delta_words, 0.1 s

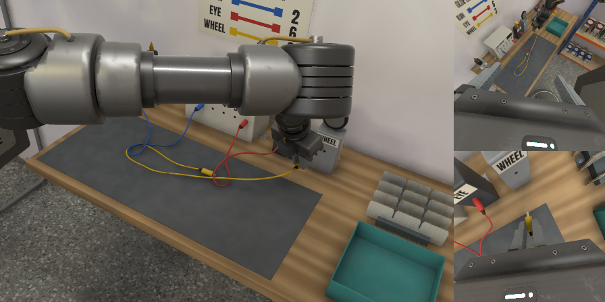R 217 666 799, 28 92 26, 69 -1 -72, 13. L -382 249 830, 75 66 1, -9 12 -99, 110. Base. Camera 1618, 4 63 78, 100 -6 0

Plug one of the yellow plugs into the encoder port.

R right 29 down 7 away 9 tipaway 1 ccw 13 close 13 L away 1 B500500500
